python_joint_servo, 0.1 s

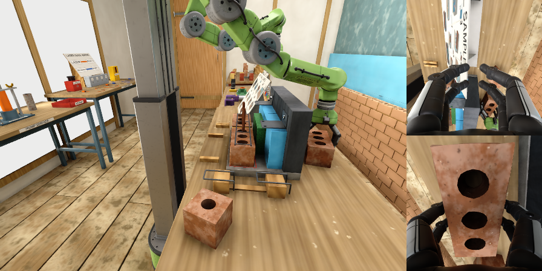R joints -19 38 -6 42 154 89 6, 564 -34 797, 0 0 -100, -97 23 0, 87, tips 18 -51 147, 18 52 147, -18 52 147, -18 -51 147. L joints 28 -27 83 58 63 -152 -141, 416 375 1049, 0 0 -100, 100 7 0, 18, tips 18 17 146, 18 -16 147, -18 -17 146, -18 17 147. Torso joints 835. Base. Camera 219 -834 1167, -16 90 -40, 99 15 -3
right.servo_j([-0.324, 0.663, -0.102, 0.741, 2.693, 1.545, 0.100])
right.gripper.move(0.087)
right.move_thumb(0.018, -0.051, 0.147)
right.move_index(0.018, 0.052, 0.147)
right.move_middle(-0.018, 0.052, 0.147)
right.move_ring(-0.018, -0.051, 0.147)
left.servo_j([0.486, -0.466, 1.446, 1.020, 1.105, -2.651, -2.454])
left.gripper.move(0.018)
left.move_thumb(0.018, 0.017, 0.146)
left.move_index(0.018, -0.016, 0.147)
left.move_middle(-0.018, -0.017, 0.146)
left.move_ring(-0.018, 0.017, 0.147)
torso.move(0.835)
base.move(0.000, 0.000, 0.000)

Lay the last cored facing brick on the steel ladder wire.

right.gripper.move(0.072)
right.move_thumb(0.018, -0.043, 0.148)
right.move_index(0.018, 0.030, 0.146)
right.move_middle(-0.018, 0.032, 0.146)
right.move_ring(-0.018, -0.030, 0.146)
left.move_index(0.018, -0.017, 0.147)
left.move_middle(-0.018, -0.017, 0.147)
